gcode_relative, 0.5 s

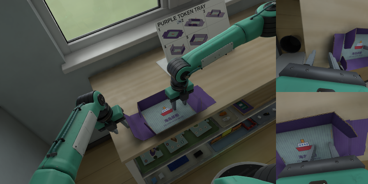R 508 165 14, 0 0 -100, -1 -100 0, 44. L 516 445 46, 0 -25 -97, -16 -95 25, 43. Base. Camera 109 440 633, 67 -17 -72, -42 -89 -18

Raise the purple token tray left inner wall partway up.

T1 G91 G1 X0.8 Y0.5 Z8.2
T2 G91 G1 X4.7 Y15.4 Z-10.0 A5.7 B-1.0 C-4.8 S43.7
M100 (base) 0.0 -0.1 0.0
